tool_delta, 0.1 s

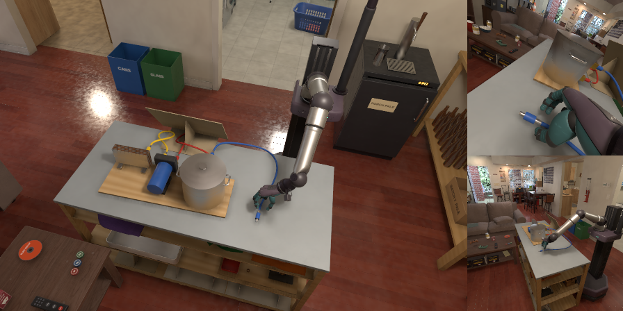R 193 1259 797, -12 97 -21, -96 -6 28, 35, tips 15 22 125, 24 71 125, 6 71 125, -10 40 66, -21 39 59. Base. Camera 1325, 3 75 66, 100 -4 0

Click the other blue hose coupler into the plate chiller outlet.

R502502505500500500499t500500500i500500500m501500500r500500500l500500500 B500500500
